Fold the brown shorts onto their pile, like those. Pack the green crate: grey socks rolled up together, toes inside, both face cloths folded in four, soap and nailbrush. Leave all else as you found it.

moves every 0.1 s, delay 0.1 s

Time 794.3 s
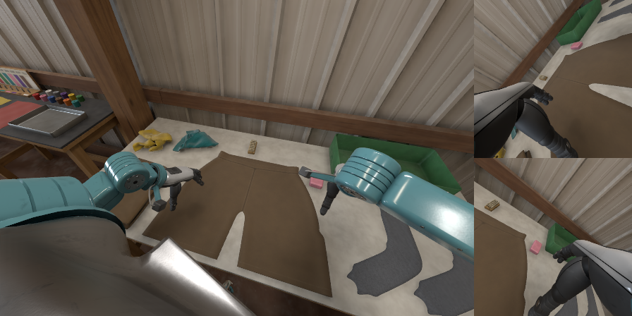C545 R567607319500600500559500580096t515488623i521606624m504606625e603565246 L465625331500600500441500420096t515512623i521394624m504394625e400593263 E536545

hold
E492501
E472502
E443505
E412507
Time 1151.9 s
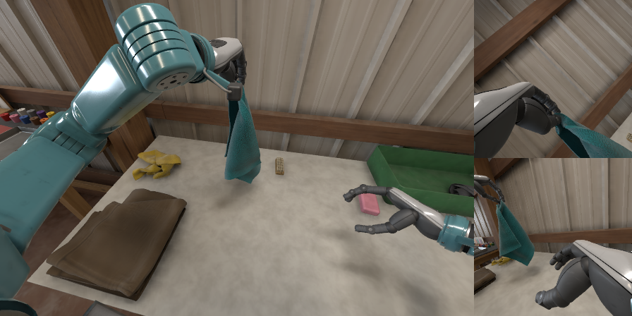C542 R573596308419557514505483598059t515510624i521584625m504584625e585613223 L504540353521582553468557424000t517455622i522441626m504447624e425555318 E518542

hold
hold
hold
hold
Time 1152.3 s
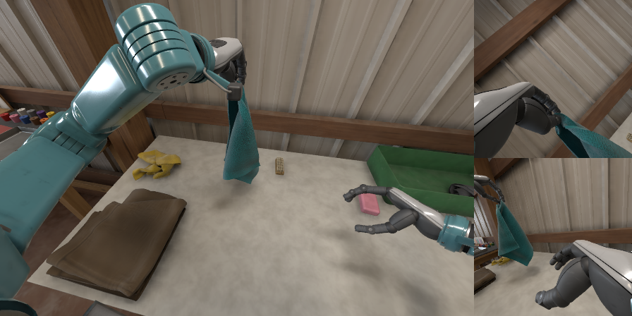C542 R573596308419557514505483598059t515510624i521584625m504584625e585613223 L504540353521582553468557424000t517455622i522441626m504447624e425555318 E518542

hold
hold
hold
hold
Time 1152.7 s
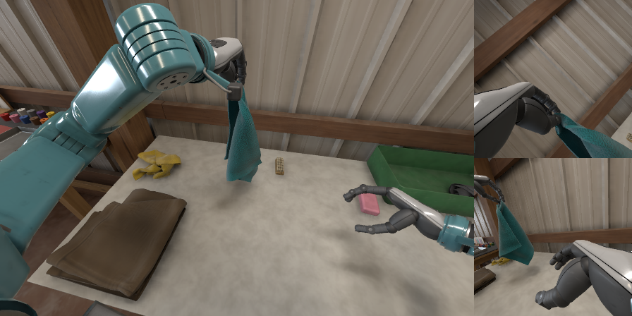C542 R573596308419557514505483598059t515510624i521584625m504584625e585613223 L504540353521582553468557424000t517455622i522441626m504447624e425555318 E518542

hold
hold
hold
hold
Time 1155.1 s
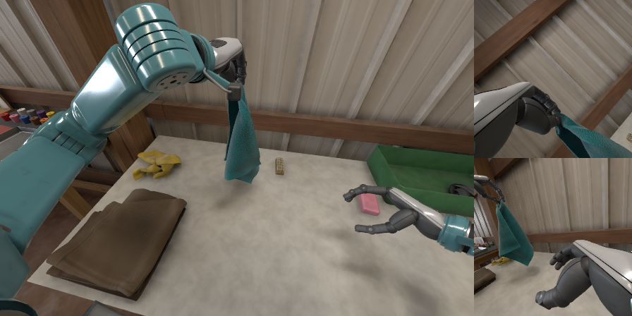C542 R573596308419557514505483598059t515510624i521584625m504584625e585613223 L504540353521582553468557424000t517455622i522441626m504447624e425555318 E518542

hold
R498499503500499501500t500506500i500495500m500495500
R494498507499498502500
R489496513498496503500t500506500i500495500m500495500
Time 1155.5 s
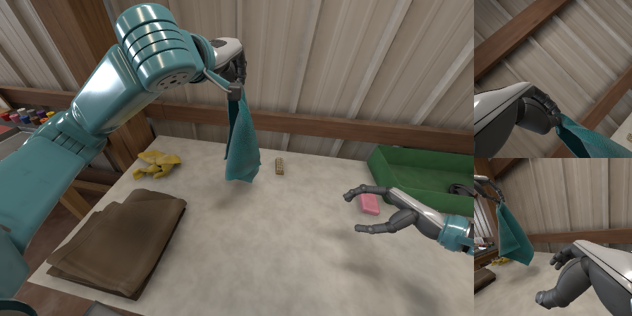C542 R572596309418556513504483598054t515513624i521581626m504581625e585613225 L504540353521582553468557424000t517455622i522441626m504447624e424555318 E518542

R484494519498495505500t500504500i500495500m500495500
R479492525497493506500t500504500i500495500m500495500e506490524
R476492528497492507500i500497500m500499500e507488526
R476492529496492507500t501515498i500490498m500496499e505487528
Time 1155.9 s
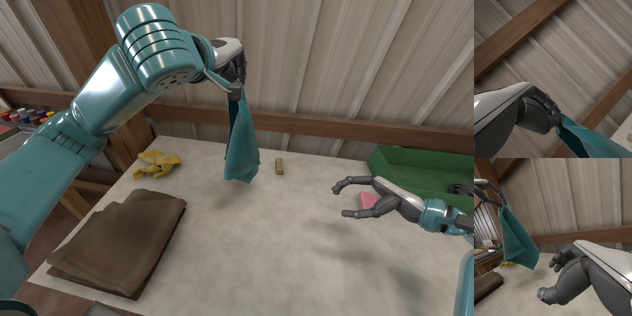C542 R565593317414550504497487599042t515518624i521575626m504575625e587609235 L504540353521582553468557424000t517455622i522441626m504447624e425555318 E518542

R476492529496493507500t500501500i500498500m500499500e504486529
R476491529496493507500t500510499i500493499m500495500e504484529
R475491529497493507500t499494501i500504501m500501501e505481529
R475491529497492507500e505479529
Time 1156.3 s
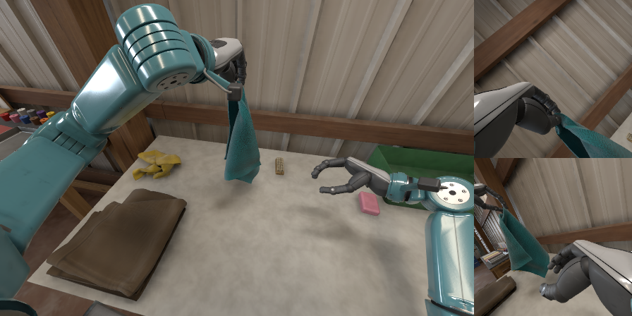C542 R554589329409541491486492599029t516526624i521569625m504572625e589602247 L504540353521582553468557424000t517455622i522441626m504447624e425555318 E518542

R475492529496492507500e503476530
R474494528496493507500i500502500e500475530
R474495527496493507500e495474530
R474499520495493507500e488480526 L500500500
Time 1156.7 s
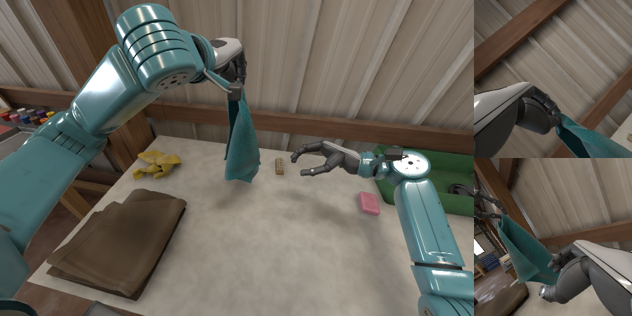C542 R543586340407530478475496597039t515520624i521574625m504574625e589592260 L504540353521582553468557424000t517455622i522441626m504447624e424555318 E518542

R474503513495494506500e483486520
R480505507496496504500e486492513
R487503503498497502500
hold
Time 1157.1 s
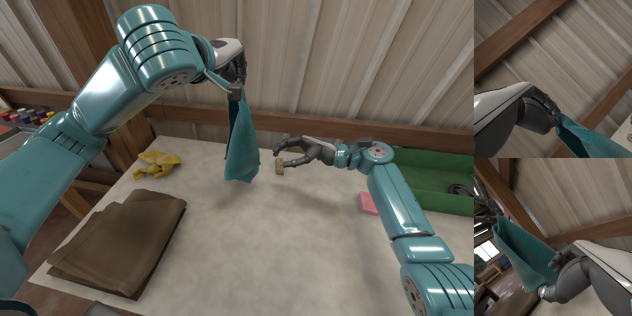C542 R534587345408521468468499595039t515520624i521574625m504574625e583587267 L504540353521582553468557424000t517455622i522441626m504447624e425555318 E518542

hold
R500501500
hold
R500500500
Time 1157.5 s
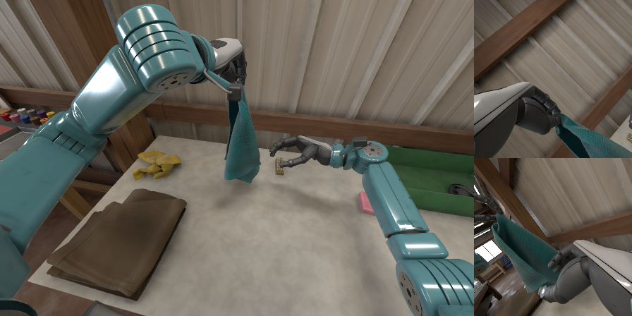C542 R533587345408521468467499594039t515520624i521574625m504574625e583587267 L504540353521582553468557424000t517455622i522441626m504447624e424555318 E518542

hold
hold
R497500502
R494501503
R490501503
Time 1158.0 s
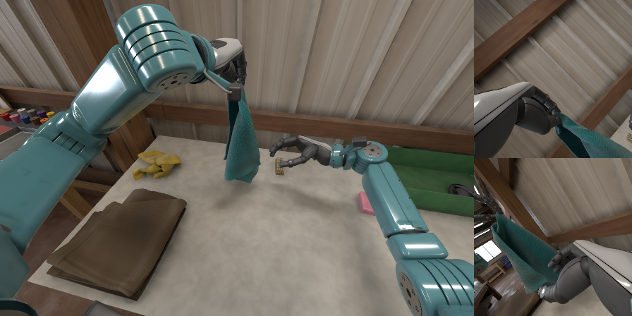C542 R532587346408521468467499594039t515520624i521574625m504574625e582587268 L504540353521582553468557424000t517455622i522441626m504447624e424555318 E518542

R487502501
R484503499
R483504496
R484504495
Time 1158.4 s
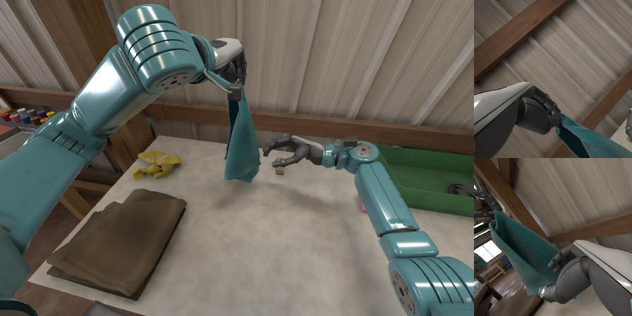C542 R527588346408521468467499594039t515520624i521574625m504574625e579589267 L504540353521582553468557424000t517455622i522441626m504447624e424555318 E518542

R485503495
R486503495
R487502495
R490502495
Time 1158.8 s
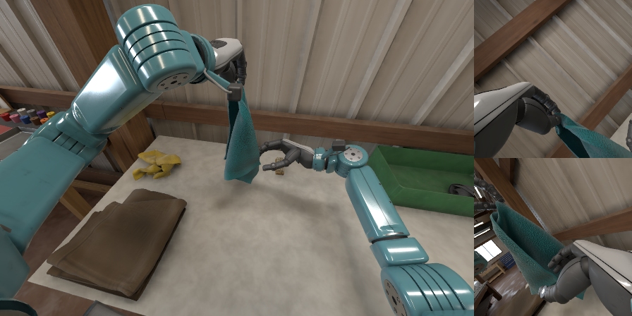C542 R520589343408521468467499594039t515520624i521574625m504574625e577592265 L504540353521582553468557424000t517455622i522441626m504447624e424555318 E518542

R493502497
hold
hold
R500500500t500502500i500497500m500497500
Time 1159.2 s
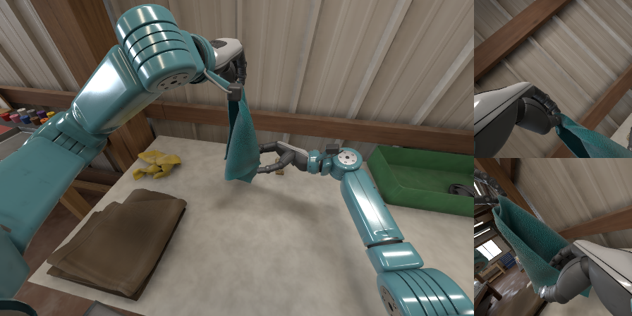C542 R518590342408521468467499594039t515520624i521574625m504574625e576593265 L504540353521582553468557424000t517455622i522441626m504447624e424555318 E518542

Rt501506499i500496499m500498499
Rt500502500i500498500m500498500
Rt501507499i500496499m500498499
Rt500500501i500499500m500499500
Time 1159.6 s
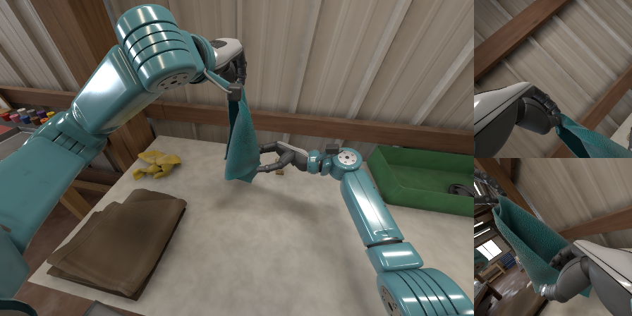C542 R518590342408521468467499594032t515524624i521571625m504572625e576593265 L504540353521582553468557424000t517455622i522441626m504447624e424555318 E518542

R500500501t500503500i500498500m500499500
Rt501514496i499491498m500494499
Rt500501500i500501501m500500501
Rt500509498i500496499m500497499
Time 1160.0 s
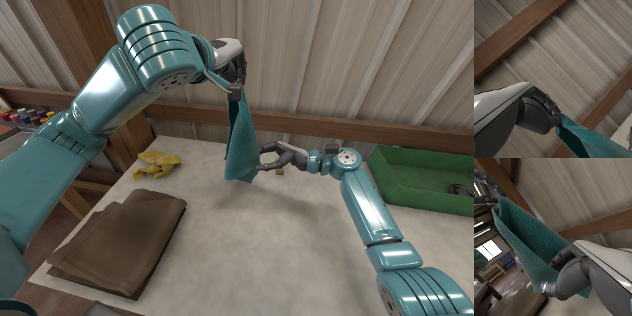C542 R518590343408521468467499594019t516533622i521565624m504568625e576592265 L504540353521582553468557424000t517455622i522441626m504447624e424555318 E518542

Rt499495502i500502501m500499501
Rt500501500i500497500m500498500
R499500501t501511497i500491498m500495499
Rt500500501i501500500m500499500
Rt500507498i500497499m500497499
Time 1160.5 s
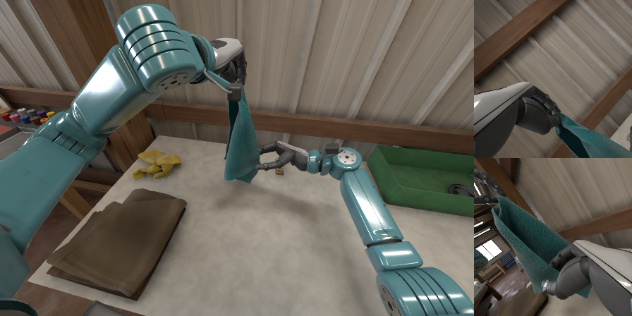C542 R518590343408521468467499594011t516537622i521560624m504565624e576592265 L504540353521582553468557424000t517455622i522441626m504447624e424555318 E518542

Rt499493502i500503502m500500501
Rt500501500i499500500m500499500
Rt501510497i499493498m500496499
Rt500499501i500497500m500496500
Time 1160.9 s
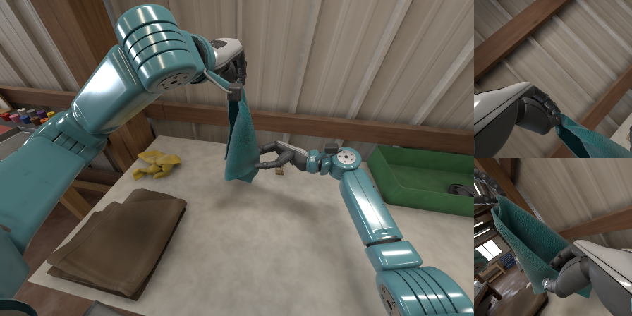C542 R518590343408521468467499594013t515535623i521562625m504564625e576592265 L504540353521582553468557424000t517455622i522441626m504447624e424555318 E518542

R500500501t500501500i500499500m500499500
Rt501511496i500493498m500496499
Rt503524489i499484494m501492497
Rt502519491i500488495m501493497
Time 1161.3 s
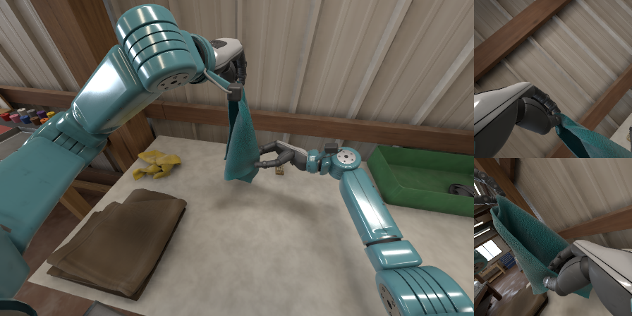C542 R518590343408521468467500594002t516542622i521557624m504560624e576592265 L504540353521582553468557424000t517455622i522441626m504447624e424555318 E518542

Rt503525488i500483493m500493497
Rt503527486i500481492m500493497
R500500501m500492497
Rt502526485i494481491m500493497
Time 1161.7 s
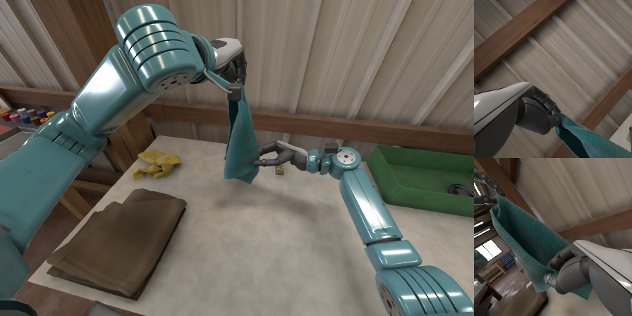C542 R518590343408521468467499594000t518545621i528555624m504555622e576592265 L504540353521582553468557424000t517455622i522441626m504447624e424555318 E518542

Rt502525486i490484493m500492497
R499500500t502526486
Ri494481491
Ri500479490
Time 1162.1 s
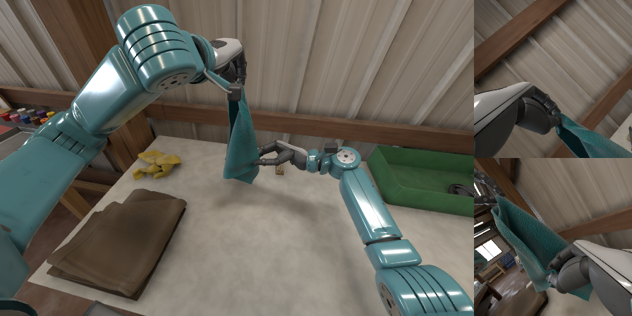C542 R517590344408521468467500594000t513547621i519556624m502555622e576592265 L504540353521582553468557424000t517455622i522441626m504447624e424555318 E518542

Rt506526486m502492497
hold
Ri498478489
Rm502491496
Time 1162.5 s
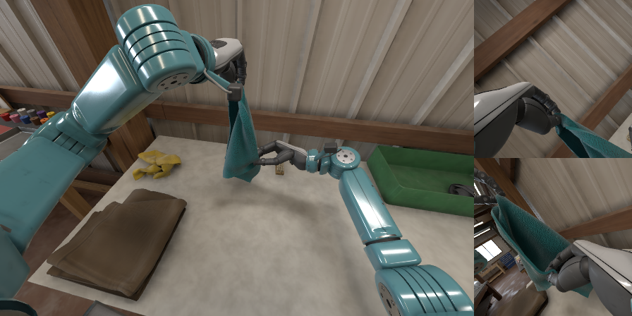C542 R517590344408521468467499594000t514548621i521556625m503555623e576592265 L504540353521582553468557424000t517455622i522441626m504447624e424555318 E518542

Rt505526485
hold
Rm501490496
hold
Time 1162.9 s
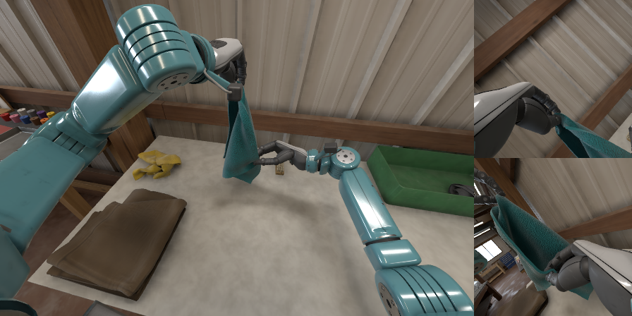C542 R517590344408521468467499594000t515547621i523556625m504556624e576592265 L504540353521582553468557424000t517455622i522441626m504447624e424555318 E518542

hold
hold
hold
hold
